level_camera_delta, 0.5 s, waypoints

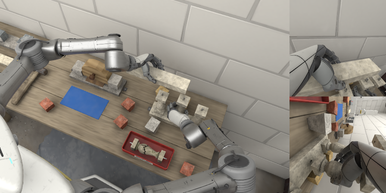R 187 1108 531, 34 57 75, -91 1 40, 41, tips 13 17 134, 25 75 136, 6 73 135, -11 68 131. L 70 909 613, 60 76 -26, -40 0 -92, 52, tips 12 -12 134, 25 -81 135, 7 -81 136, -12 -81 131. Base. Camera 1243, 1 88 48, 100 -1 0

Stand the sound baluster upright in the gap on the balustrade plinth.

R497498500500500500485t501534491i497480494m501491497r500497499 L498496499500500500485t498466492i499518496m500511497r500504499 B500500500
